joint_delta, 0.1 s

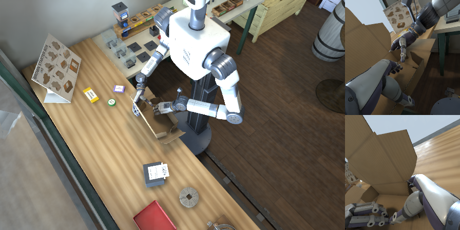R joints -24 20 -10 93 100 -34 -19, 345 -111 858, 2 92 -40, 99 -7 -11, 96, tips 15 -12 123, 20 97 126, 4 106 125, -13 107 122, -28 105 102. L joints -12 26 -54 113 0 -40 22, 246 -34 851, -5 -23 -97, -75 65 -12, 92, tips 16 7 124, 21 -100 126, 4 -100 125, -12 -101 122, -28 -98 106. Torso joints 882. Base. Camera 759 661 2244, -33 -39 -86, -77 63 2

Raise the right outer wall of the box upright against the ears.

R500500501498501499498500t500501500i501504500m500500500r500500500l500500500 L503469494445486529497499t500500500i500501500m500500500r500500500l500498499 B500500500
